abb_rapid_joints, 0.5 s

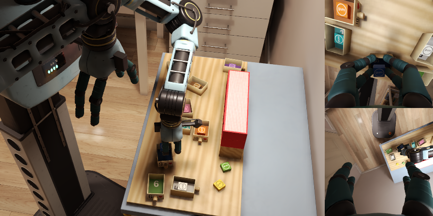R joints 131 38 -92 113 129 -98 -13, 336 -94 1312, 0 0 -100, 0 100 0, 112, tips 19 -66 131, 19 66 131, -19 66 131, -19 -66 131. L joints 44 41 -81 111 -129 86 16, 344 140 878, -5 7 -100, 60 -80 -9, 13, tips 19 16 130, 19 -13 129, -19 -19 131, -19 21 131. Torso joints 831. Base. Camera 718 -492 1873, -36 56 -74, 85 53 -1
T_ROB_R: MoveAbsJ [131.4,37.5,-92.4,112.9,129.4,-97.9,-12.5], vmax, fine, tool0;
T_ROB_R: g_MoveTo 111.7;
T_ROB_R: Set_thumb [18.6,-65.8,131.2];
T_ROB_R: Set_index [18.6,65.7,131.2];
T_ROB_R: Set_middle [-18.6,65.7,131.2];
T_ROB_R: Set_ring [-18.6,-65.7,131.2];
T_ROB_L: MoveAbsJ [43.8,41.5,-81.0,110.8,-128.6,86.2,16.2], vmax, fine, tool0;
T_ROB_L: g_MoveTo 13.4;
T_ROB_L: Set_thumb [18.6,16.2,129.7];
T_ROB_L: Set_index [18.6,-13.4,128.9];
T_ROB_L: Set_middle [-18.6,-19.2,130.8];
T_ROB_L: Set_ring [-18.6,20.9,131.0];
Set_torso [831.1];
Set_base [0.0,0.0,0.0];

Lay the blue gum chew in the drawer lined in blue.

T_ROB_L: MoveAbsJ [42.7,40.0,-82.2,107.1,-130.1,84.0,14.9], vmax, fine, tool0;
T_ROB_L: g_MoveTo 12.7;
T_ROB_L: Set_thumb [18.6,15.6,129.8];
T_ROB_L: Set_index [18.6,-12.6,128.9];
T_ROB_L: Set_middle [-18.6,-12.4,128.4];
T_ROB_L: Set_ring [-18.6,14.3,129.1];
Set_base [0.1,-0.1,0.0];
